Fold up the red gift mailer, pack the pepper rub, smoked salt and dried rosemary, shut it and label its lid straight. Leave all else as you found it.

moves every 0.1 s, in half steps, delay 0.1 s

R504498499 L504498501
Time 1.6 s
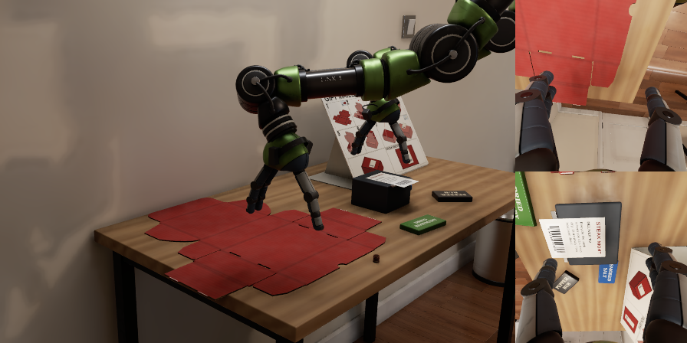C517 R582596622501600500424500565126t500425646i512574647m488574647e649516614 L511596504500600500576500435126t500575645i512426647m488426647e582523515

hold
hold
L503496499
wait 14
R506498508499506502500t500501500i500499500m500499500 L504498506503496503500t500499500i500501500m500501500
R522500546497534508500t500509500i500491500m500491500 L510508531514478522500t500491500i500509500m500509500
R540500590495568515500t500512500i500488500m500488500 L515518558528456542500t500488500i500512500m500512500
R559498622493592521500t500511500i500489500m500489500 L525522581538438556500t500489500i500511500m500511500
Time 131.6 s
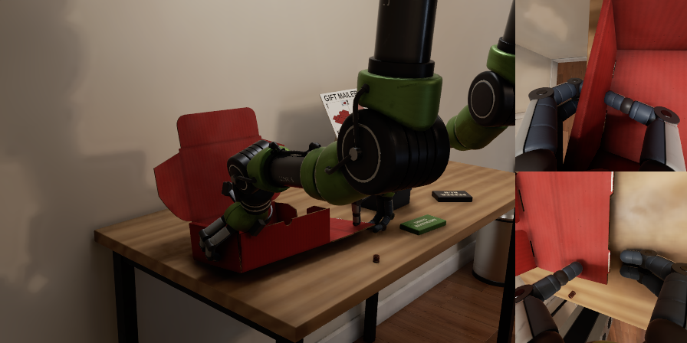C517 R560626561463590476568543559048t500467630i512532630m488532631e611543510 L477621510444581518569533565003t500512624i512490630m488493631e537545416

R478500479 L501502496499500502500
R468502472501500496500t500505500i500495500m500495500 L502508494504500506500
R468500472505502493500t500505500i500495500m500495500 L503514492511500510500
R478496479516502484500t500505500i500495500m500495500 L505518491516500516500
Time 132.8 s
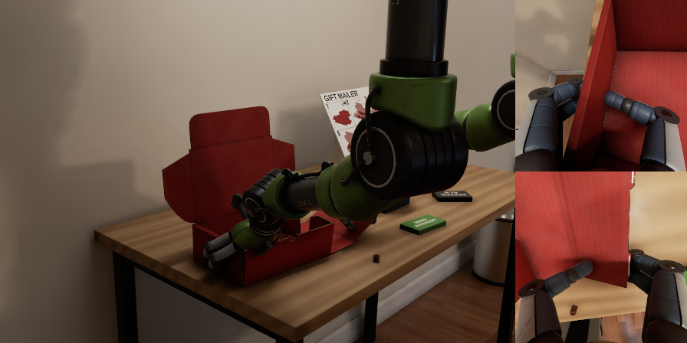C517 R555624557497599510577496563021t500480630i512520632m488518632e616545493 L478625509434569530565531570003t500512624i512490630m488493631e540544411

R493478495529504478500t500507499i500492498m500493499
R492478493523504483500i500492497m500493498
R491480490520502486500t500506496i500494496m500495497
R488482487517502489500t500513491i500489493m500491494
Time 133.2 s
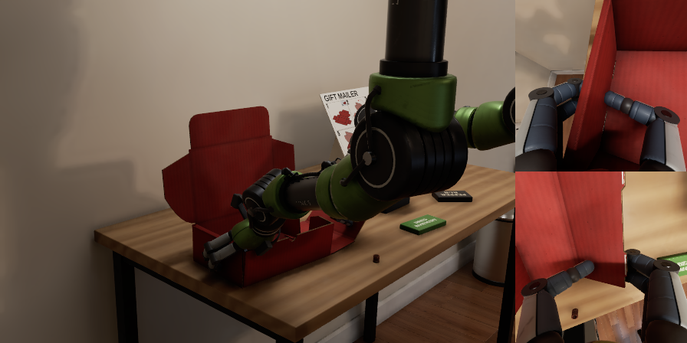C517 R554620556511596526577475559016t500482631i512516633m488514632e618544490 L478625509435569530565531570003t500511624i512490630m488493631e540544411

R484484486515502493500t500519486i500485490m500486491
R484488484511502498500t500517488i500485490m500486491
R484492484t500513493i500485491m500486492
R484494484508500501500t500510496
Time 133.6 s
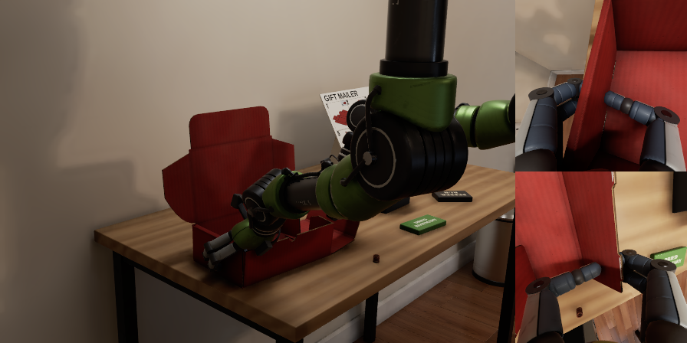C517 R551617555516593534577467555001t500492623i512511630m488510629e620544489 L478625509435569530565531570003t500511624i512490630m488493631e540544411

R483496483509500499500i500487493m500487493
R477500481508500494500t500511495i500488493m500487493
R473502476507502492500
R468504472508504490500
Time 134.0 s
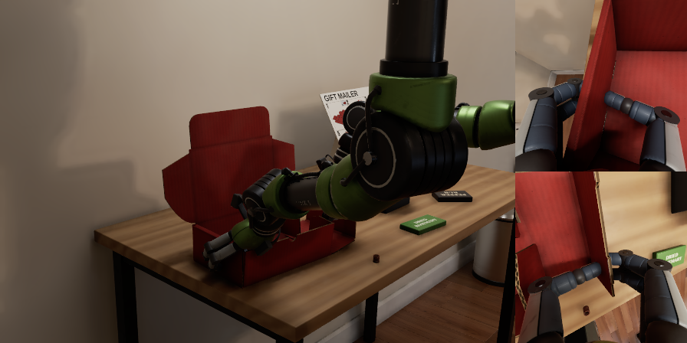C517 R549617552516591538577464553000t500493625i512507629m488507628e621544490 L478625509435569530565531570003t500511624i512490630m488493631e540544411

R466502469508504488500t500511494i500489494m500486492
R463492468509504486500
R459480465509504486500 Lt500486492m500513491
R454466463510504489500t500513491m500483489
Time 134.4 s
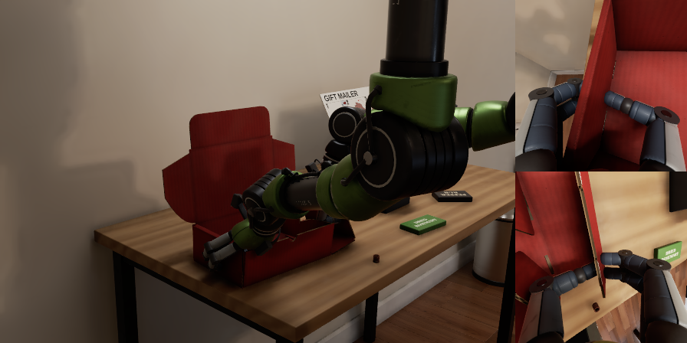C517 R544617548524588542575456550000t500492627i512507629m488509630e618545492 L478625509435569530565531569003t500511624i512490630m488493631e540544411

R449460459510504489500
R444462455510504491500
R444468453507504492500t500515488
R458482464
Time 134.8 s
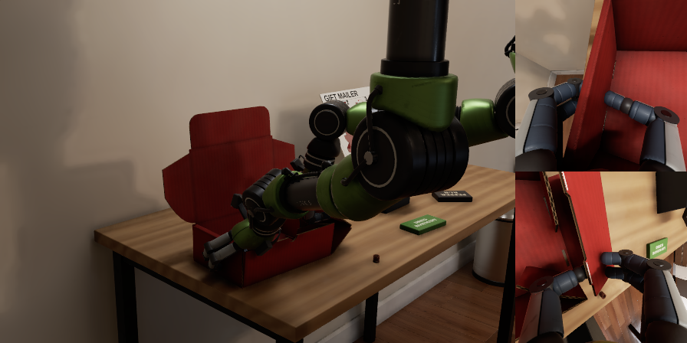C517 R537611542531583547571447546002t500490630i512508630m488512631e612545495 L478625509435569530565531569003t500511624i512490630m488493631e540544411

R474492478t500517486
hold
Rt500518485i500489494m500481490
hold
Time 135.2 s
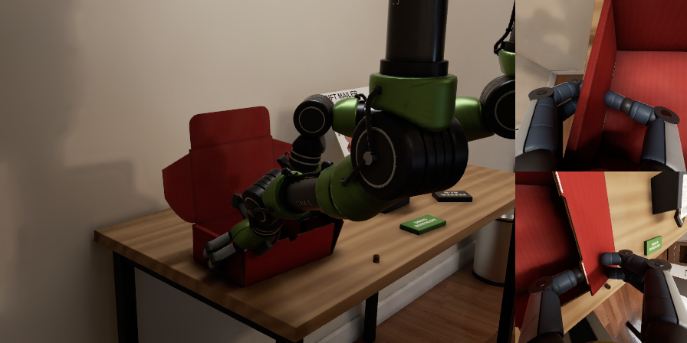C517 R532608538534581548570444544003t500489630i512507629m488512630e607544496 L478625509435569530565531570003t500511624i512490630m488493631e540544411

hold
R502506501t500510493i500494497m500489495
R503506503498502506500t500499500i500499500m500499500
R507506505497502508500t500498500i500501500m500501500
R507504505495500507500t500497499i500503500m500502500
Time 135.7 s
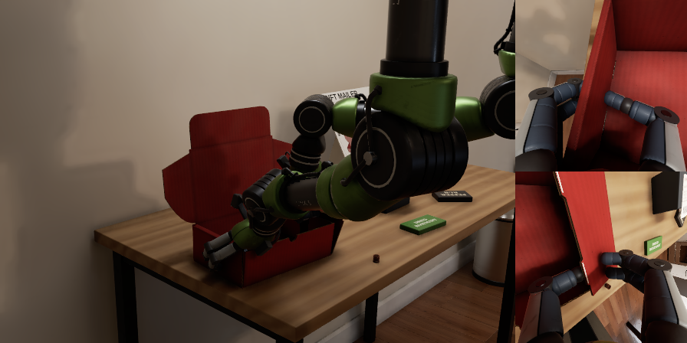C517 R532608538534581548570444545005t500488631i512508629m488512630e608544496 L478625509435569530565531570003t500511624i512490630m488493631e540544411

R508502507t500497499i500504500m500504500
R509502505496500505500t500492499i500509500m500508500
R509502505t500485500i500518500m500517500
R509500505496500505500t500483500i500521500m500523503
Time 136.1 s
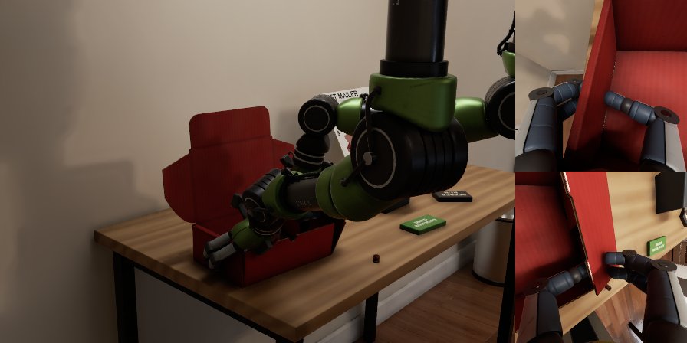C517 R533609539531583546572447546015t500484630i512513630m488517630e610544495 L478625509435569530565531570003t500511624i512490630m488493631e540544411

R513492511489496513500i500523499m500519504
R520482516481494523500i500517499m500508503
R525474519476492532500i500511498m500497498
R528468523473492535500i500499500m500493496
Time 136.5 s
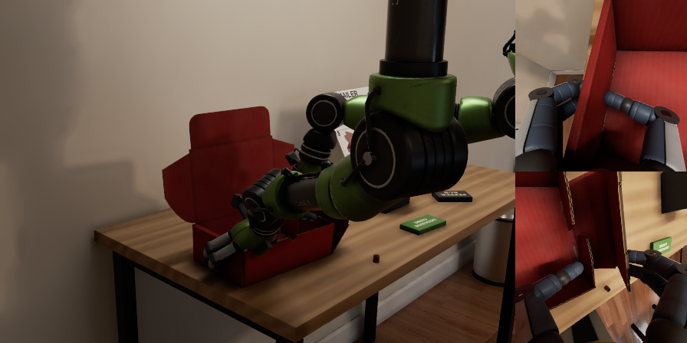C517 R535608541525587542574455550054t500467630i512539630m488539634e614545494 L478625509435569530565531570003t500511624i512490630m488493631e540544411

R536456530470492536500i500492501m500493496
R543444541470492538500i500491502m500496499
R550442551468492542500m500499500
R552450558465494545500
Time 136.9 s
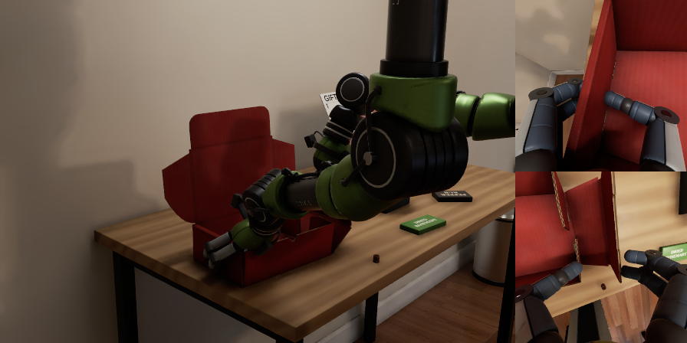C517 R540602545504596527578480559050t500467630i512535630m488532630e621544490 L478625509435569530565531569003t500511624i512490630m488493631e540544411

R553480567460498554500i500498500
R549512577455506563500
R544544579451516568500
R537558575454522564500
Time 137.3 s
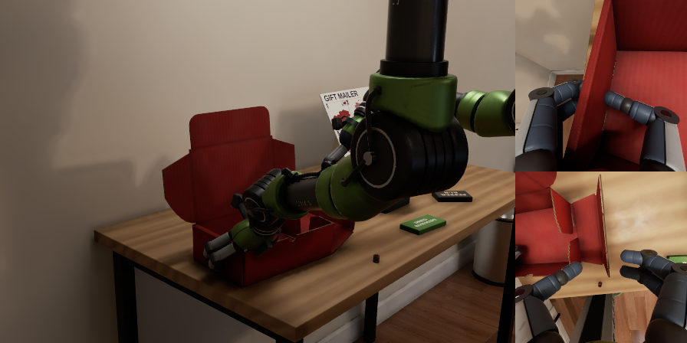C517 R548597555475597504578517561048t500467630i512532631m488532630e618544489 L478625509435569530565531570003t500511624i512490630m488493631e540544411

R526546552467520546500
hold
R506508508
hold
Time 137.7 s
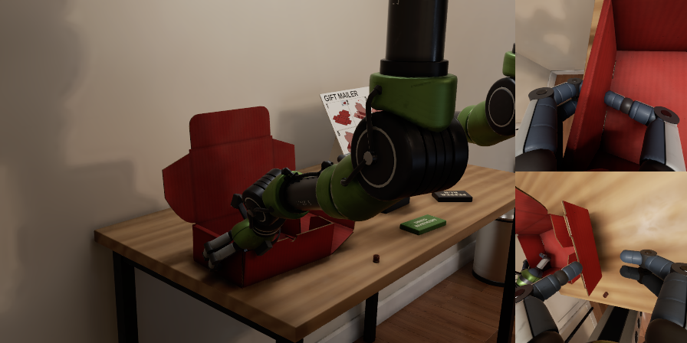C517 R552605565448584489573551545048t500467630i512532631m488532630e614545498 L478625509435569530565531569003t500511624i512490630m488493631e540544411

R501500498500500500500
hold
hold
R505522504
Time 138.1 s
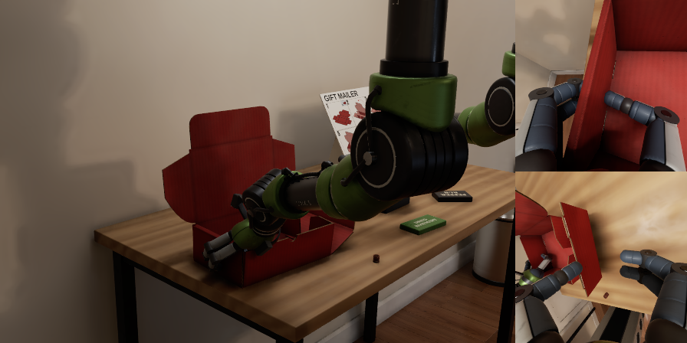C517 R552605565447584488573552545048t500467630i512532631m488532630e614544498 L478625509435569530565531569003t500511624i512490630m488493631e540544411

R508546507499500502500
R511564510
R508564507499500504500
R489540490
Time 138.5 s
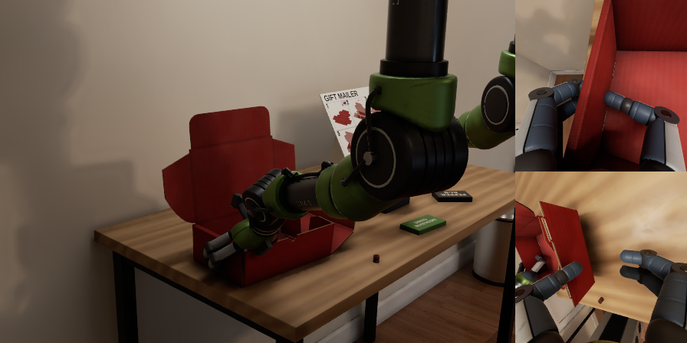C517 R553612566446583488572553544048t500467630i512532631m488532630e613544501 L478625509435569530565531569003t500511624i512490630m488493631e540544411

R468510472499500502500 Lt500487492i500517489m500514490
R451486457499500502500
R444476453499500504500
R443472452
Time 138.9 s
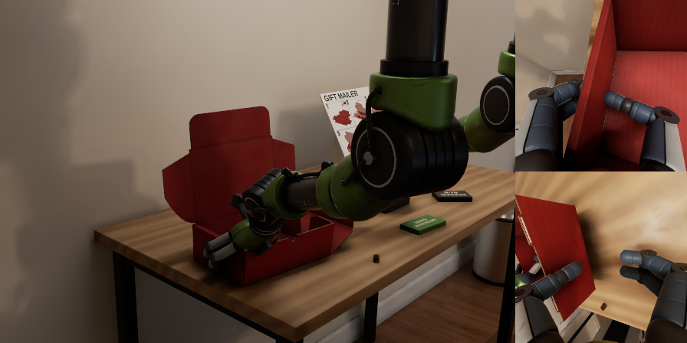C517 R548614562445583487571554544048t500467630i512532631m488532630e613544501 L478625509435569530565531569003t500511624i512490630m488493631e540544411

R441474450499500504500t500500499
R441484450496504505500
R441496450494508504500
R443504452498506506500
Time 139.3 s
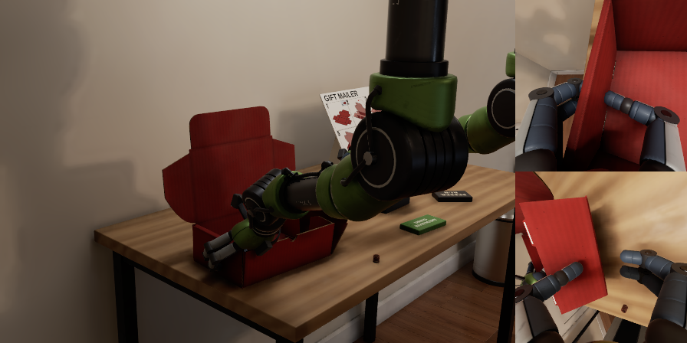C517 R538611554443581487571556543047t500468629i512532631m488532630e614545496 L478625509435569530565531569003t500511624i512490630m488493631e540544411

R442510454502500505500t500499501
R443514457509494503500
R447518462513492500500
R466518475512494496500t500499501
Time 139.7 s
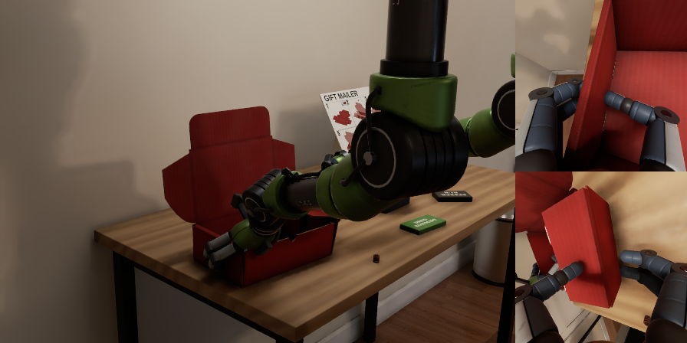C517 R528612547442580488570557544048t500467629i512532631m488532630e615545493 L478625509435569530565531570003t500511624i512490630m488493631e540544411

R488516492511496493500
R505516504511498493500
R509516510513498494500
R506516506517500493500
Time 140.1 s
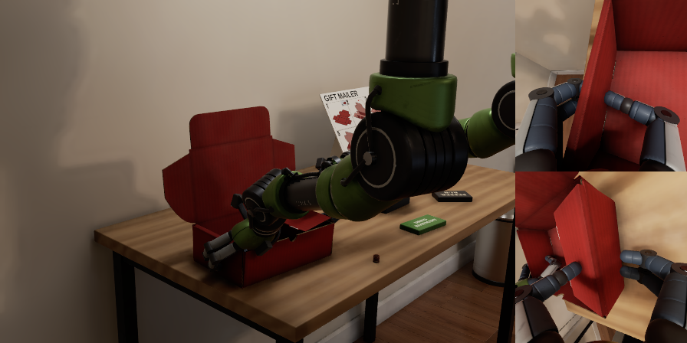C517 R526615545444583492570552549049t500466630i512532631m488532630e615545494 L478625509435569530565531570003t500511624i512490630m488493631e540544411

R501518503524500492500t500501500
R494518498536498489500
R489518496545496486500t500502500
R489516494547496487500
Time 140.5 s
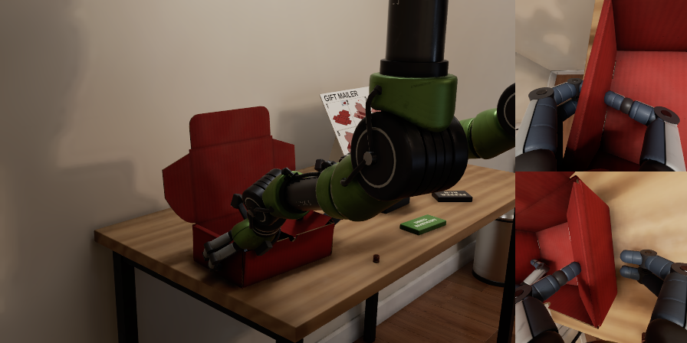C517 R526618546448586504572540556049t500466630i512532631m488532630e617545492 L478625509435569530565531570003t500511624i512490630m488493631e540544411

R491514495546500489500
R494514494544502490500
R496512494539504491500
R497508497528502493500
